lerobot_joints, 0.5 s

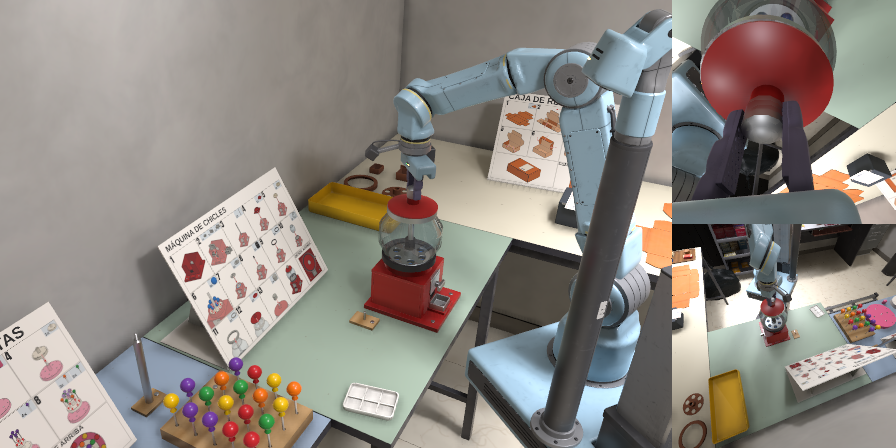R joints -20 15 11 103 -24 74 110, 446 218 300, 0 0 -100, 99 -15 0, 29. Torso joints 510. Base. Camera -616 843 918, 80 -33 -50, -38 -92 0
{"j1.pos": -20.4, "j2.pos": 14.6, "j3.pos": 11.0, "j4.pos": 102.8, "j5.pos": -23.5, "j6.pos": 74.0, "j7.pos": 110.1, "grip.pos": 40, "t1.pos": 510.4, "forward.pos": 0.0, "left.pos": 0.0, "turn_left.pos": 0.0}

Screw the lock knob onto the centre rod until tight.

{"j1.pos": -26.7, "j2.pos": 12.9, "j3.pos": 2.5, "j4.pos": 105.0, "j5.pos": -21.1, "j6.pos": 72.7, "j7.pos": 159.0, "grip.pos": 0, "t1.pos": 510.4, "forward.pos": 0.0, "left.pos": 0.0, "turn_left.pos": 0.0}
